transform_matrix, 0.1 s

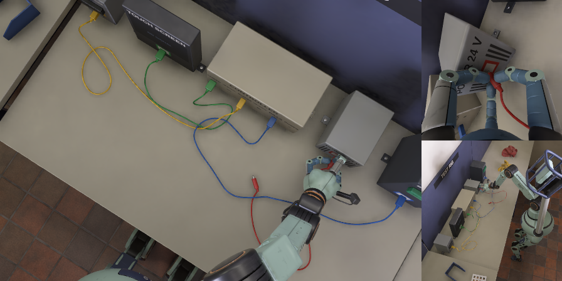R 637 -266 50, 82 -9 -57, -56 7 -82, 11, tips 0 -13 130, 13 6 130, -13 7 130. Base. Camera 391 -10 1184, 10 6 -99, 54 -84 0
matrix: -0.110 -0.562 0.820 0.637 -0.994 0.067 -0.087 -0.266 -0.005 -0.825 -0.566 0.050; gripper: 0.011; thumb: 0.000 -0.013 0.130; index: 0.013 0.006 0.130; middle: -0.013 0.007 0.130
base: 0.000 0.000 0.000

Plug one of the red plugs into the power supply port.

matrix: -0.118 -0.501 0.857 0.638 -0.993 0.066 -0.098 -0.267 -0.008 -0.863 -0.505 0.052; gripper: 0.000; thumb: 0.000 -0.013 0.129; index: 0.009 0.005 0.128; middle: -0.009 0.005 0.128
